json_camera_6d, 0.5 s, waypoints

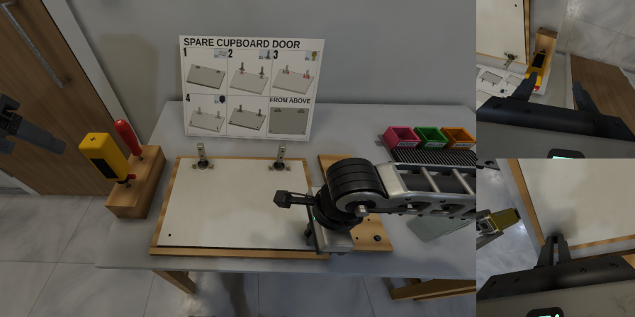R 159 171 434, 0 64 77, 2 -77 64, 10. L -314 -19 300, 0 34 94, -100 0 1, 70. Base. Head 0 50. Camera 1321, 0 -64 -77
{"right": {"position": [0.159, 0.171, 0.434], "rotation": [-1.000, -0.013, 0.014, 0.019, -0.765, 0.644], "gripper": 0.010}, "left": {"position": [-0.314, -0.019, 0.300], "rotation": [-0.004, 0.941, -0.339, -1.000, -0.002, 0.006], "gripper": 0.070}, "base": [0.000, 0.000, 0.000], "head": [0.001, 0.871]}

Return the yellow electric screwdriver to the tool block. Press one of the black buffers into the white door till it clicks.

{"right": {"position": [0.159, 0.169, 0.432], "rotation": [-1.000, -0.014, 0.013, 0.019, -0.764, 0.645], "gripper": 0.025}, "left": {"position": [-0.314, -0.019, 0.300], "rotation": [-0.004, 0.941, -0.337, -1.000, -0.002, 0.005], "gripper": 0.070}, "base": [0.000, 0.000, 0.000], "head": [0.001, 0.871]}
